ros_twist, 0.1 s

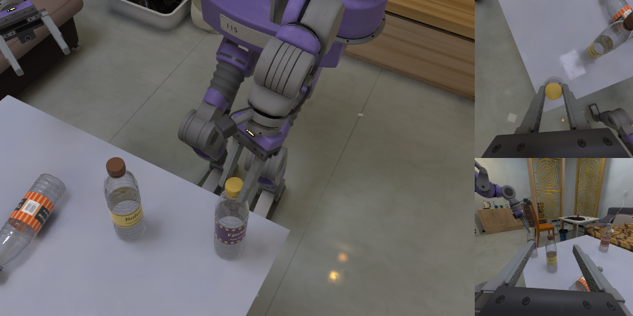R 419 -269 295, 47 88 -7, 87 -48 -13, 80. L 454 156 217, 33 -11 -94, -32 -95 0, 33. Camera 876 329 884, -57 -23 -79, -45 89 6

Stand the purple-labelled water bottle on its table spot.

right_twist: {linear: {x: 0.000, y: 0.000, z: 0.000}, angular: {x: 0.00, y: 0.00, z: 0.00}}
right_gripper: {position: 0.080}
left_twist: {linear: {x: 0.000, y: 0.000, z: 0.000}, angular: {x: 0.00, y: 0.00, z: 0.00}}
left_gripper: {position: 0.061}
